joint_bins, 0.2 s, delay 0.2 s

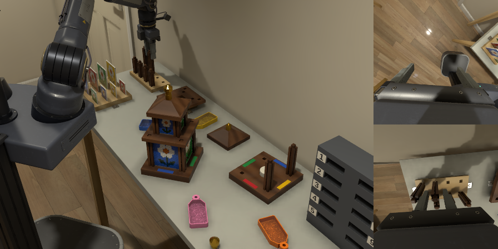R joints -22 73 -53 58 34 64 22, 633 -200 106, 0 -1 -100, -61 -79 0, 36. L joints 6 8 -10 93 -19 74 -12, 401 383 334, 0 0 -100, 0 -100 0, 110. Torso joints 579. Base. Camera -901 -953 885, 77 30 -56, 34 -94 -4

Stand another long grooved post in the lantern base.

128 128 128 128 128 128 128 19 128 128 128 128 128 128 128 255 128 128 128 128
